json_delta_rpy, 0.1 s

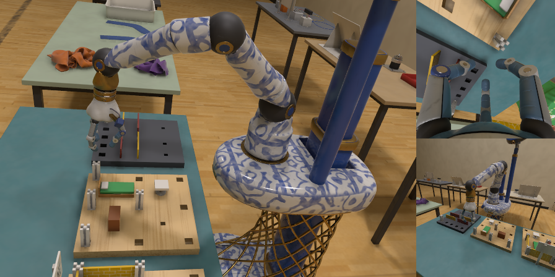R 577 -4 94, 6 1 -100, 100 2 6, 44, tips 0 -30 146, 26 15 146, -27 15 147. Base. Camera 497 920 692, -22 -83 -51, -98 17 15

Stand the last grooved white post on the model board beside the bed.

{"arm": {"position": {"x": -0.2, "y": -24.4, "z": 1.7}, "rotation": {"roll": 0.0, "pitch": 0.3, "yaw": 0.0}}}
